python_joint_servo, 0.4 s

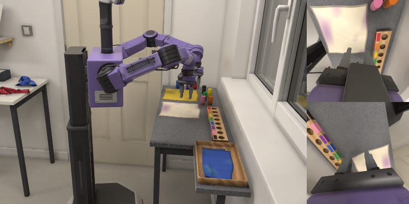R joints 119 19 65 95 -37 -89 29, 478 -26 971, 0 0 -100, -90 44 0, 40. L joints 114 30 64 83 83 96 -99, 566 149 971, 0 0 -100, 90 -44 0, 40. Torso joints 716. Base. Camera 119 -1528 1515, 11 93 -36, 99 -11 2
right.servo_j([2.070, 0.328, 1.140, 1.658, -0.650, -1.556, 0.502])
right.gripper.move(0.040)
left.servo_j([1.987, 0.525, 1.119, 1.448, 1.453, 1.676, -1.723])
left.gripper.move(0.040)
torso.move(0.716)
base.move(0.000, 0.000, 0.000)

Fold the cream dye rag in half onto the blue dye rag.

right.servo_j([2.071, 0.332, 1.140, 1.662, -0.653, -1.554, 0.502])
left.servo_j([1.988, 0.523, 1.119, 1.448, 1.453, 1.677, -1.721])
base.move(0.000, 0.000, 0.182)
